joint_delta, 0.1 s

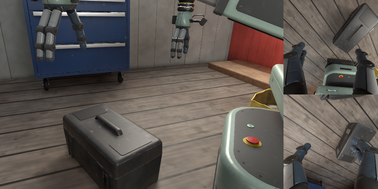R joints 5 108 37 3 -108 -90, 484 -193 446, 0 5 -100, 6 100 5, 106, tips 0 -62 146, 12 61 147, -12 61 147. L joints 6 108 233 0 -108 89, 667 239 511, 0 0 -100, 9 -100 0, 126, tips 0 75 145, 12 -74 147, -12 -74 147. Torso joints 42. Camera 301 659 613, 35 -86 -38, -92 -38 3

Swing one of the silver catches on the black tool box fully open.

R488423486542585570496t500499500i500497500m500497500 L526500500499500499500
